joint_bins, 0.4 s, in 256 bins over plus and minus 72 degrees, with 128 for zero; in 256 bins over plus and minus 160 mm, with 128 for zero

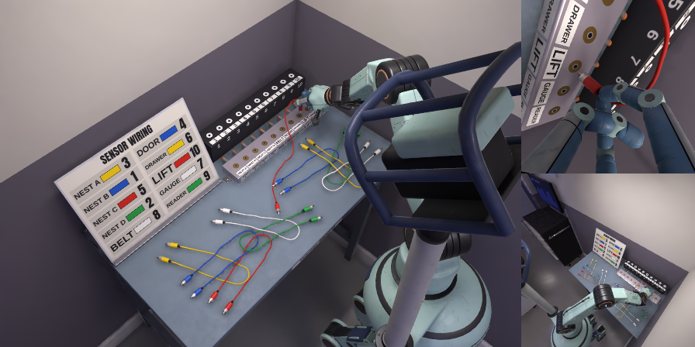R joints 31 39 99 108 30 -131, 618 -263 98, 76 4 -64, 64 2 77, 13, tips 0 28 101, 7 -6 139, -5 -3 140. Torso joints 287. Base. Camera -89 673 1240, 41 -43 -80, -72 -70 0

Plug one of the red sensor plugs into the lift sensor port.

129 130 127 129 132 129 31 128 128 128 128 128 128 128 128 128 128 128 128 128
